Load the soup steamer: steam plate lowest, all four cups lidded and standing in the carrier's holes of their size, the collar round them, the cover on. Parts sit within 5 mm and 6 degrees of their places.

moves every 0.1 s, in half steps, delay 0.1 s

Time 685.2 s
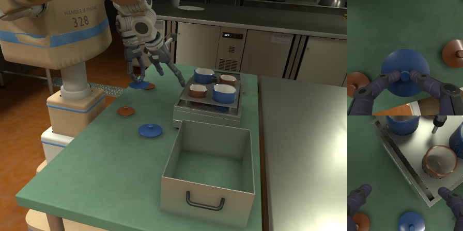C530 R500596476538587531563500423106t500438646i500561646e451507413 L469614518521597488450500414012t500515645i500486646e489515548

R402528524493488510500 L547404493t500481492i500526487e497424574
R403532526491488509500 L565416490t500480490i500529485e501448576
R404538525493488507500 L579430487t500478489i500531483e502468568
R411548520493488507500 L588450485t500479489i500530483e504486549
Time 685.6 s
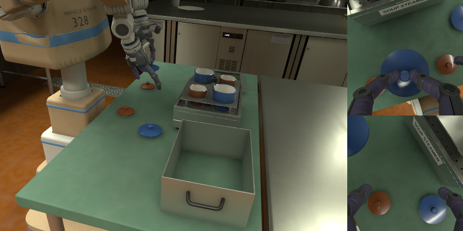C530 R476604482529591529571499429106t500438646i500561646e453506419 L484593516521597488450500414011t500514645i500486646e488497566

R415556519493490507500 L597464484500500500500t500480490i500529484e506498533
R430566516495492506500 L601478483e506506515
R443574514496492505500 L603486482
R463568507497494502500 L603490482
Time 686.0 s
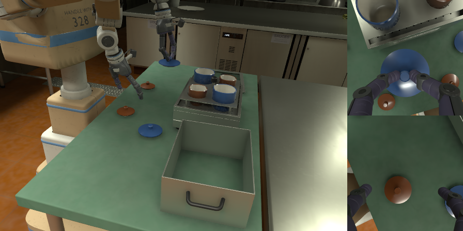C530 R462617485524593527575500434106t500438646i500561646e458513426 L504588513520597488450500414011t500514645i500486646e489497570

R481552504498498501500 L603490482
R491528501 L599492483
L594496483
L575506488t500481491i500528485
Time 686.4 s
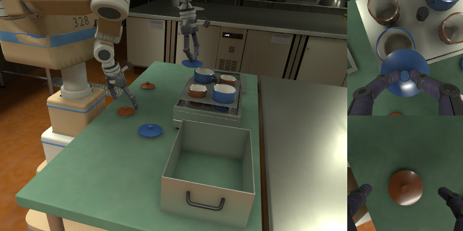C530 R458627486522594526576500435106t500438646i500561646e461525430 L529586508520597488450500414011t500514645i500486646e490502563

L550512491
R498498501 L524510495
hold
hold
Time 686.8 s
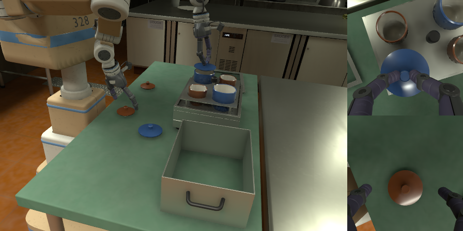C530 R459627486522594526576500435106t500438646i500561646e461525430 L536588507520597488450500414011t500514645i500486646e490505559

L496498501499500498500
hold
hold
hold
hold
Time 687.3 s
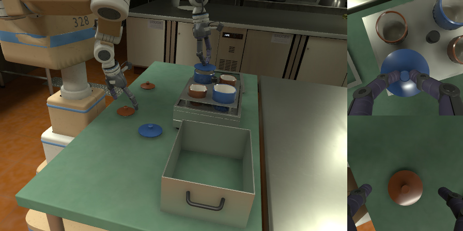C530 R459627486522594526576500435106t500438646i500561646e461525429 L536589507521597488450500414011t500514645i500486646e490505559

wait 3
Rt500514500i500487500 L496502501
Rt500515500 L496506501
Ri500487500 L497508500
Rt500504500i500487500 L498510501
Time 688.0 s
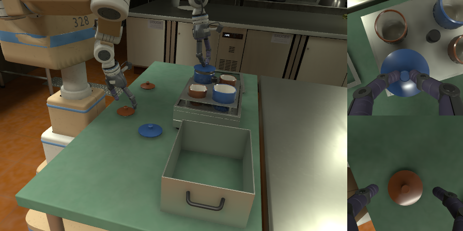C530 R459627486522594526576500435083t500451646i500550646e461525429 L536590507521597488450500414011t500514645i500486646e490506559

Ri500487500 L498512501503500500500
Rt500503500i500488500 L496512501
Rt500506500i500489500 L496506501500500500500
Rt500509500i500495500 L498500501
